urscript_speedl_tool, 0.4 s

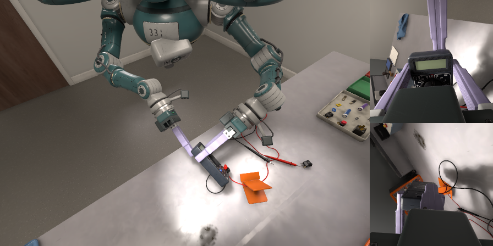R -1 449 252, 53 50 -68, 19 72 67, 0. L 30 431 237, -74 55 -38, 19 72 67, 69. Camera 562, -4 78 63, 100 5 0

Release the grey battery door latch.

speedl(in_tool([-0.002, 0.001, -0.017, 0.00, 0.00, 0.00]), a=5) # right
rq_move(255) # right
speedl(in_tool([0.000, 0.000, 0.000, 0.00, 0.00, 0.00]), a=5) # left
rq_move(68) # left
